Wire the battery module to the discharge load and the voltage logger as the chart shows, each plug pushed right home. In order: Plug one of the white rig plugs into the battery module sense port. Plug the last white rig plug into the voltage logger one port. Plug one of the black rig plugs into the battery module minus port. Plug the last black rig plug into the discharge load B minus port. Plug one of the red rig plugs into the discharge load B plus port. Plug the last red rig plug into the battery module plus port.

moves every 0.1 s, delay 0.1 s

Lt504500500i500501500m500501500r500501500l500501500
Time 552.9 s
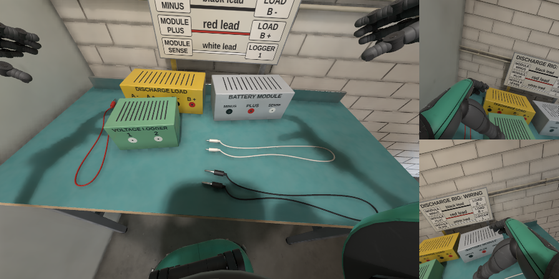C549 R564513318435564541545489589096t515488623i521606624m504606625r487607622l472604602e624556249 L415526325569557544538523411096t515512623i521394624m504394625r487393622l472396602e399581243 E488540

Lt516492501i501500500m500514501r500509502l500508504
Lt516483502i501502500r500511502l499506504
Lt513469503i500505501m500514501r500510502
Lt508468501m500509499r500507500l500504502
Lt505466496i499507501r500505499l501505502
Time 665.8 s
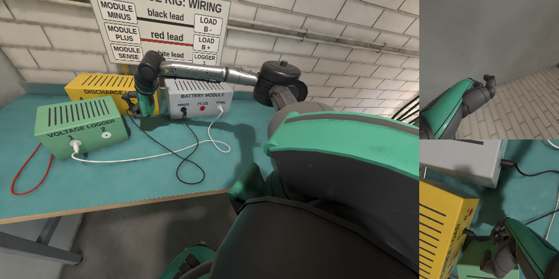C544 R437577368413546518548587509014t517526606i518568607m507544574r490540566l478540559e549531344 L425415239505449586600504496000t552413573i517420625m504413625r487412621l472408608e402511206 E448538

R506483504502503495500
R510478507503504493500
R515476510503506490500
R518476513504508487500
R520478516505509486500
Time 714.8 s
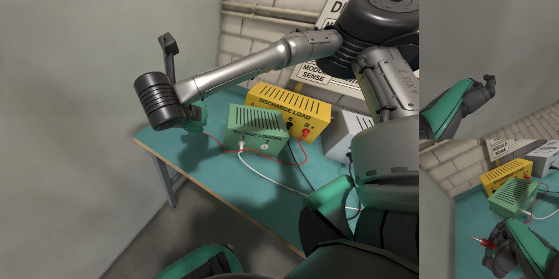C547 R485563337453563562588529537003t517533606i518558608m507545563r490543556l478542551e561508319 L436414271542449575588504453000t552412573i517420625m504413625r487412621l472408608e401511251 E474538

hold
hold
hold
B498499496
B491496486
B483493473
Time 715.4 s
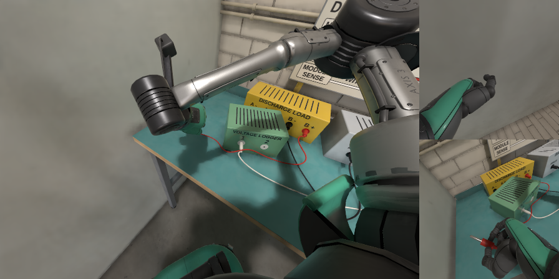C547 R485563336453563561588529538004t517533607i518558609m507546562r490543556l478542551e563508318 L436414271542449575588503453000t552412573i517420625m504413625r487412621l472408608e403511251 E474538

B475489461
Lt499500500 B467486449
B461484440
B457483433
B453482428
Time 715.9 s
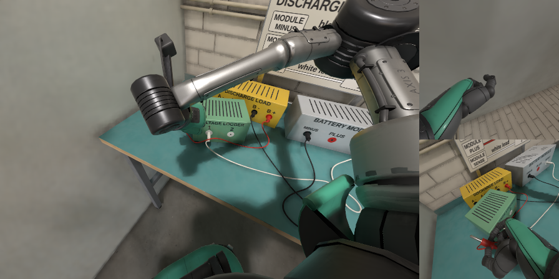C547 R485563336453563561588529538004t517533607i518558609m507546562r490543556l478542551e566508316 L436414271542449575588504453000t551412573i517420625m504413625r487412621l472408608e404511252 E474538

Lt499500499 B451482425
B451482424
Lt501500500 B453482426
Lt502500501 B456483431
B461484438
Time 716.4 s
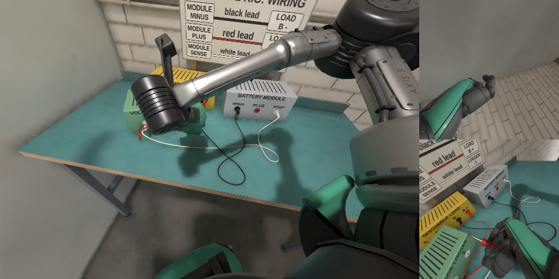C547 R485563337452563561588529538004t517533607i518558609m507546562r490543556l478542551e560508319 L436414271542449575588504453000t551412572i517420625m504413625r487412621l472408608e400511252 E474538

B466486447
B473489458
B481492470
B490495484
hold
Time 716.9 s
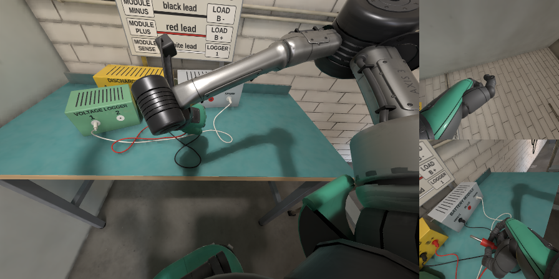C546 R484563337452563562588530538004t517533607i518558609m507546562r490543556l478542551e561508320 L436414270542449575588504453000t553412573i517420625m504413625r487412621l472408608e400511252 E474538

hold
hold
hold
Lt499500500
hold
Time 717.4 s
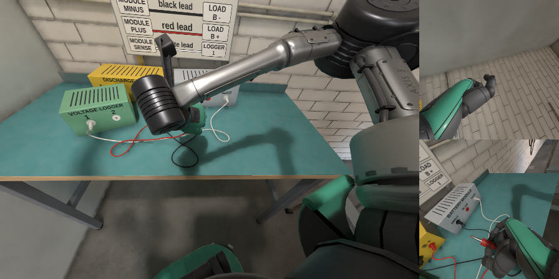C547 R485563337453563561588529538004t517533607i518558609m507546562r490543556l478542551e561508319 L436414271542449575588504453000t553412573i517420625m504413625r487412621l472408608e401511251 E474538

hold
hold
R502501504500501500500
R505503510500502499500 Lt499500499
R510507519500504498500
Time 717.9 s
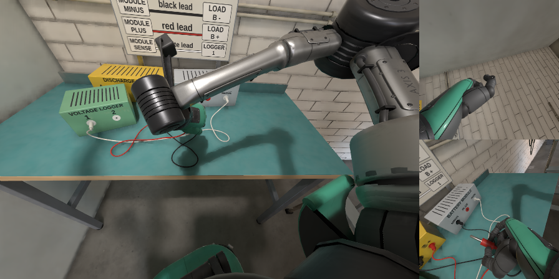C547 R485564338453563562588529537004t517533607i518558609m507546562r490543556l478542551e562508319 L436414271542449575588504453000t552412573i517420625m504413625r487412621l472408608e401511251 E474538

R515511528500506497500
R518514537497507497500 Lt501500501
R521515543495507496500
R522515545491505496500t501509495i502489494m500499501
R522514544488503497500t501511494i502487493
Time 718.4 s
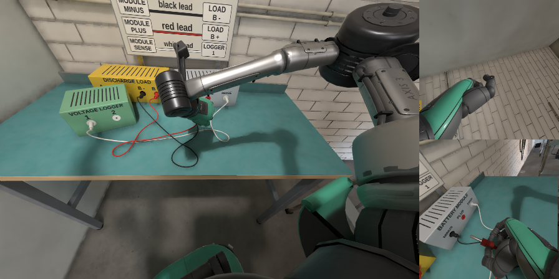C547 R495571356464569563593525525004t517533607i518558609m507546562r490543556l478542551e568513320 L436414271542449575588504453000t552412573i517420625m504413625r487412621l472408608e401511251 E474538

R520513540485501498500t502513493i503486491 Lt501500500
R518512537483498499500t502515492i503484490
R516512532483496500500t502516491i504483489
R514514527485496501500t502518490i504481488
R510517522488496501500
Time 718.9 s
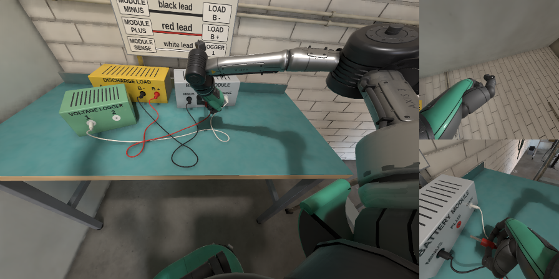C547 R505579375465586538594530519003t517533606i519558608m507545563r490543556l478542551e573518320 L436414271542449575588504453000t553412573i517420625m504413625r487412621l472408608e401511251 E474538

R507520516492497502500t503518490
R503520511496498501500t503516491i504483489e496504502 Lt499500500
R501516509t503517491e494502502
R498508507500500500500t502515492i503484490e494502502
R499503506i503485491e495503502
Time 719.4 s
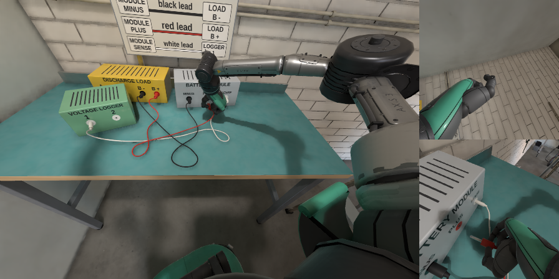C547 R507589383462588527592534519003t517533606i518557608m507545563r490543556l478542551e571521321 L436414271542449575588504453000t552412573i517420625m504413625r487412621l472408608e401511251 E474538

R499501504t501510495i502489494m500501499
R499500502t502508496i501490495 Lt499500499
hold
hold
hold
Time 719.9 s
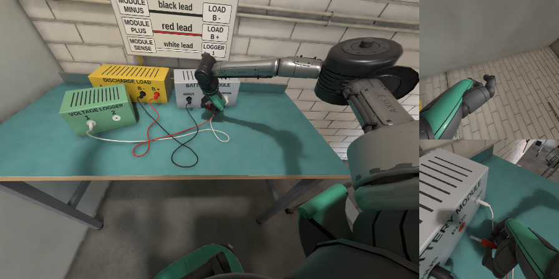C547 R506590384462588527592534519004t517533607i518558609m507546562r490543556l478542551e570521321 L436414271542449575588504453000t551412572i517420625m504413625r487412621l472408608e401511251 E474538

Lt501500501
hold
hold
R501499500
R502499499 Lt501500500
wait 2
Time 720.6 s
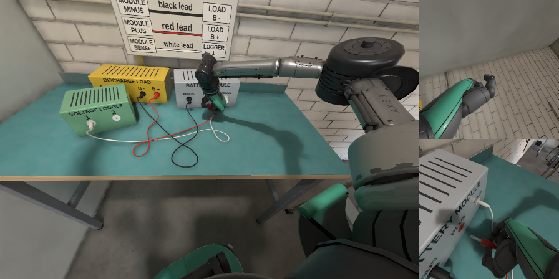C547 R507589384462588527592534519004t517533607i518558609m507546562r490543556l478542551e571521321 L436414271542449575588504453000t553412573i517420625m504413625r487412621l472408608e401511251 E474538

hold
R501500503
R502501506 Lt499500500
R502502509
R503502511
R502501511
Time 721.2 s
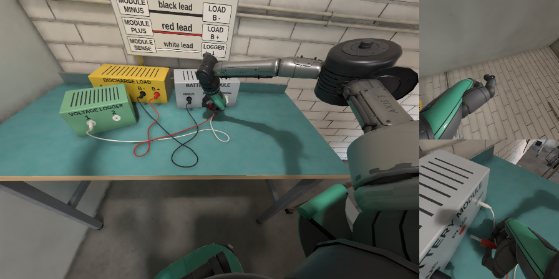C547 R507590387462588527592534519004t517533607i518558609m507546562r490543556l478542551e569522321 L436414271542449575588504453000t552412573i517420625m504413625r487412621l472408608e401511251 E474538

R501500509
R500499507
R499499506 Lt499500499
R499500506
R499500506 Lt499500499
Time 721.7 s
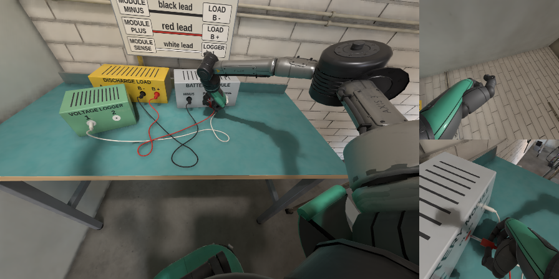C547 R508590392462588527592534519004t517533607i518558609m507546562r490543556l478542551e567523322 L436414271542449575588504453000t552412573i517420625m504413625r487412621l472408608e401511251 E474538

R499499504
R500499503 Lt501500501
hold
R500500501
hold
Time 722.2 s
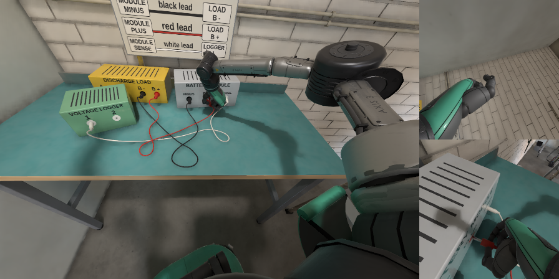C547 R507590394462588527592534519004t517533607i518558609m507546562r490543556l478542551e566523322 L436414271542449575588504453000t552412573i517420625m504413625r487412621l472408608e401511251 E474538

Lt501500500
hold
R500499501
R500499503
R499500505500501500500
R498500507 Lt499500500
R498499508499503500500t501509495i502488493m500499501
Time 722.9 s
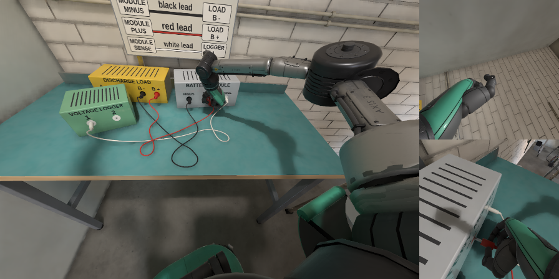C547 R507590395462588527592534518004t517533606i518558609m507546562r490543556l478542551e564524323 L436414271542449575588504453000t553412573i517420625m504413625r487412621l472408608e401511252 E474538

R498499508498505500500t502511495i503487492
R498500508498504499500t502513494i503485491
R499500508499503499500t503514493i504484490 Lt499500500
R499499509t504516492i504482489
R498500511t504518490i504481487
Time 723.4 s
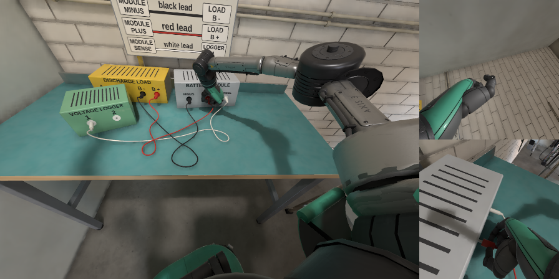C546 R506590398465589527594534511003t515534606i518558609m507545563r490543556l478542551e559525324 L436414270542449575588504453000t552413573i517420625m504413625r487412621l472408608e401511252 E474538

R498500511 Lt499500499
R498500510
R499500509i504481488
R499499508 Lt501500501
Lt502500501
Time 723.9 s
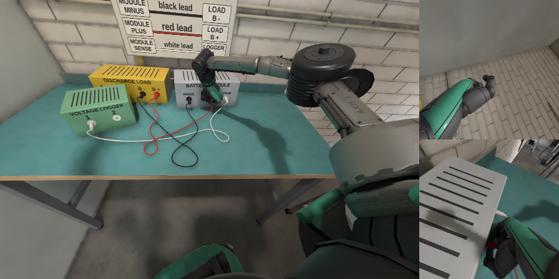C546 R506590401465590527594534511002t514534606i518558608m507545563r490543556l478542551e556525325 L436414270542449575588504453000t550412572i517420625m504413625r487412621l472408608e401511252 E474538

R499500508
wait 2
R502500502502496501500
R503500497503493501500
R502501497501494500500
hold
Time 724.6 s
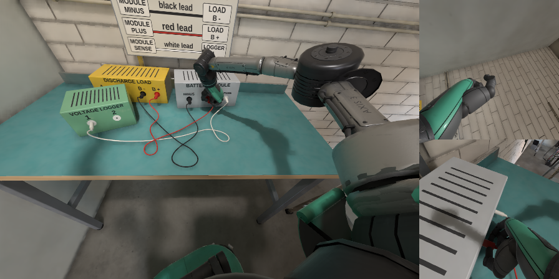C547 R506590399462588528592534517002t516534606i518557609m507545563r490543556l478542551e561524323 L436414271542449575588504453000t553413573i517420625m504413625r487412621l472408608e401511251 E474538

R501500499t503516491i503483489
Rt503518490i504481488
Rt502514493i502485492
R500500500t500505498i500495498 Lt499500500
R500500501t500499500i499500500
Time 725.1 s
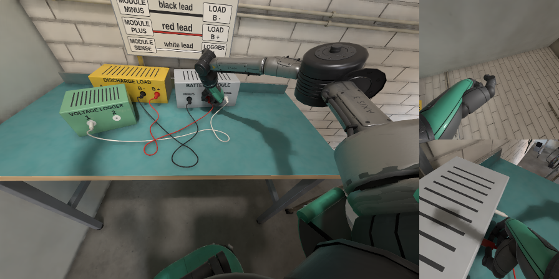C547 R506590399462589527592534518003t517533607i520558609m507545563r490543556l478542551e561525323 L436414271542449575588504453000t553412573i517420625m504413625r487412621l472408608e401511251 E474538

Ri499501500
Rt500498500i500501499
R500501500t500497500i500502499 Lt499500499
Rt500494501i499507499m500500502r500499501l500499501
R500499499t500492500i498510499m500499506r500499502 Lt499500499
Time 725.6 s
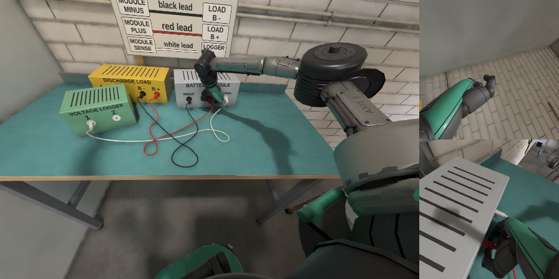C547 R506591399462589527592534518007t516530607i518560608m507545563r490543556l478542551e560525324 L436414271542449575588504453000t551413573i517420625m504413625r487412621l472408608e401511251 E474538

R501497498t500494500i499507499m500498507r500498506l501498505
R502494497t501499499m500499507r500499504l501499504 Lt501500501
R503492495t501502499m500500506r500498507l501499506 Lt502500501
R504489491i500499500r500499505
R505487487r500499505l500499504
